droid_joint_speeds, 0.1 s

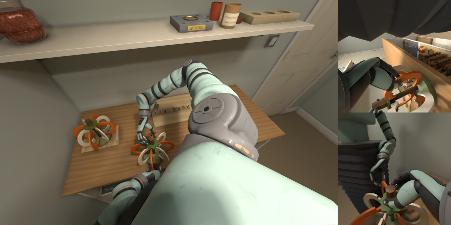R joints 51 68 -87 86 -62 85 90, 280 -277 186, -70 11 -71, 15 99 1, 37, tips 13 14 105, 18 64 105, 3 64 105. L joints 25 8 -77 95 46 -41 -64, 206 -192 115, 52 -52 -68, 72 69 2, 1, tips 13 -30 104, 18 -44 105, 3 -43 105. Torso joints 436. Base. Head -57 49. Camera 36 -68 746, 36 -55 -76, -84 -55 0

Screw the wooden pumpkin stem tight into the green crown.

[0.00, 0.01, 0.00, 0.03, 0.00, -0.01, 0.01, 0.54, 0.000, 0.000, 0.000, 0.000, 0.000, 0.000, 0.000, 0.000, 0.000, 0.00, 0.00, 0.00, 0.00, 0.00, 0.00, 0.00, 1.00, 0.000, 0.000, 0.000, 0.000, 0.000, 0.000, 0.000, 0.000, 0.000, 0.000, 0.000, 0.000, 0.00, 0.00, 0.00]
